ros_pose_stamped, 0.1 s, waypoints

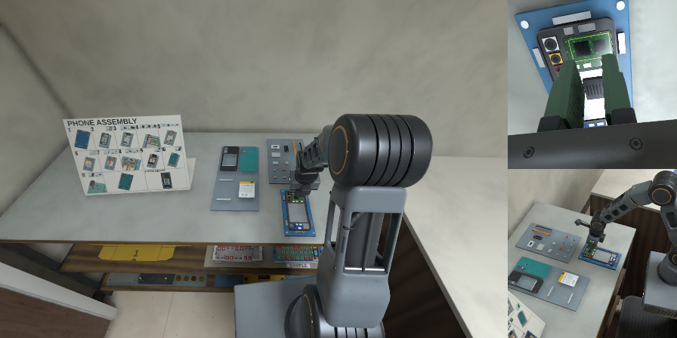R 468 -66 71, 17 -7 -98, -11 -99 5, 19. Base. Head -6 47. Camera 19 158 691, 68 -7 -73, -11 -99 0
pose: {position: {x: 0.4682, y: -0.0658, z: 0.0711}, orientation: {x: 0.994, y: -0.055, z: 0.085, w: 0.028}}
gripper: {position: 0.0191}
base: {forward: 0.0000, left: 0.0000, turn_left: 0.000}
head: {pan: -0.106, tilt: 0.819}

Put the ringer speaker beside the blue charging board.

pose: {position: {x: 0.3844, y: -0.0659, z: 0.0591}, orientation: {x: 0.995, y: -0.054, z: 0.075, w: 0.035}}
gripper: {position: 0.0171}
head: {pan: -0.111, tilt: 0.818}
